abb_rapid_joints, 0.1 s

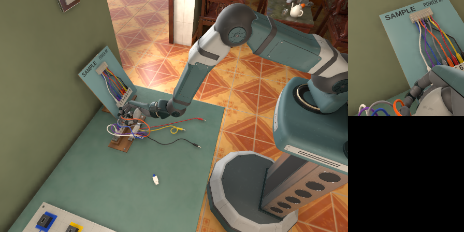R joints -20 62 100 -55 70, 688 266 60, 46 77 -44, 87 -48 8, 0, tips 19 39 105, 20 52 108, 7 45 63. Torso joints 629. Base. Camera 291 617 704, 26 -57 -78, -91 -42 1
MoveAbsJ [-19.8,62.4,100.3,-54.7,69.8], vmax, fine, tool0;
g_MoveTo 0.0;
Set_thumb [18.9,39.0,105.2];
Set_index [19.6,51.9,107.5];
Set_middle [6.7,45.1,62.8];
Set_torso [629.4];
Set_base [0.0,0.0,0.0];

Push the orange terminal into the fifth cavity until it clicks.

MoveAbsJ [-19.7,62.2,100.8,-54.3,69.8], vmax, fine, tool0;
Set_thumb [21.2,63.0,87.5];
Set_index [24.3,29.4,88.2];
Set_middle [6.8,45.2,62.7];
Set_torso [628.5];
Set_base [-0.1,0.0,0.0];
